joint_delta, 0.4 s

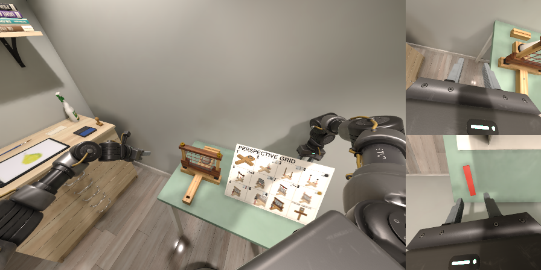R joints 85 71 -122 48 -61 23 105, 372 -764 897, -2 1 -100, 53 85 0, 46. L joints 65 19 -63 67 -48 -19 -112, 732 62 978, 51 -51 -70, -71 -71 0, 43. Torso joints 815. Base. Head -23 39. Camera 129 -34 1522, 71 -30 -63, -39 -92 0

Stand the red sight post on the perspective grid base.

R393459508425583558518500 L501501501502498500501500 T499 B500500500
